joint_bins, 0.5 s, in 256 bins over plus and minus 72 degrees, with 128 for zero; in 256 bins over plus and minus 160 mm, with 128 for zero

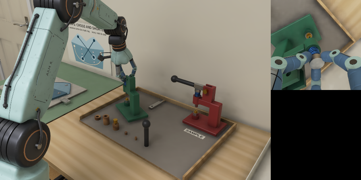R joints -13 21 88 -6 49 10, 554 118 177, 23 2 -97, 97 11 23, 20, tips 0 -17 147, 16 9 146, -17 10 146. Torso joints 207. Base. Camera -285 -564 653, 71 54 -45, 59 -81 -3

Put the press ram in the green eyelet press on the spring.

128 128 129 128 127 128 10 128 128 128 128 129 128 128 128 128 128 128 128 128
